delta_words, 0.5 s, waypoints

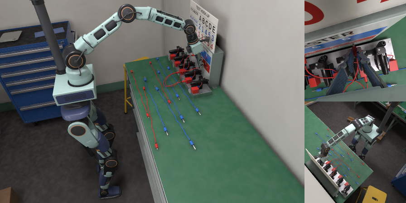R 268 770 1270, 32 94 9, 24 0 -97, 11. Base. Camera 1772, -4 64 77, 100 6 0

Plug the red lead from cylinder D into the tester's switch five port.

R right 18 up 2 away 4 tipaway 0 close 11 B500500500
